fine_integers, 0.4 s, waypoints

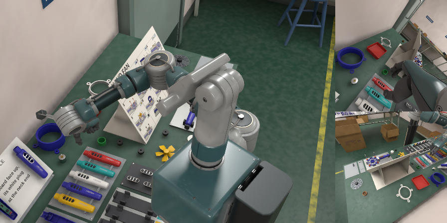R 558 -32 917, 2 1 -100, 45 -89 0, 42, tips 15 18 124, 24 76 126, 7 76 126, -10 40 66, -21 39 60. Base. Camera -197 479 1963, 42 -55 -72, -76 -65 5
55842,-3224,91728,-30534,-7236,-387,4245,1462,1831,12420,2356,7589,12583,659,7562,12557,-969,4048,6570,-2139,3880,5967,0,0,0

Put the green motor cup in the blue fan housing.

58851,-12025,84254,-31392,543,-102,4268,1473,1827,12417,2353,7595,12581,654,7626,12553,-973,4061,6487,-2119,3876,5971,-12,-31,-2
